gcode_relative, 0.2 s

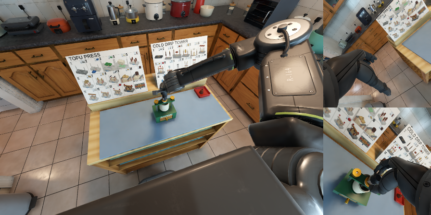R 513 -156 1000, -2 0 -100, 100 -6 -2, 36, tips 12 15 104, 20 64 105, 5 63 105, -8 34 52, -18 33 47. L 325 488 1187, 0 0 -100, -100 0 0, 81, tips 13 10 103, 18 -89 104, 3 -89 105, -11 -90 102, -24 -88 86. Base. Head -17 54. Camera 122 -21 1465, 56 -17 -81, -29 -96 0

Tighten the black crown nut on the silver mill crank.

T1 G91 G1 X0.1 Y-1.2 Z0.4 A-0.3 B0.1 C22.1 S35.7
T1 M100 (index) 0.0 -1.1 0.0
T1 M100 (ring) 0.1 -0.4 1.6
T2 G91 G1 X0.0 Y-0.5 Z0.2
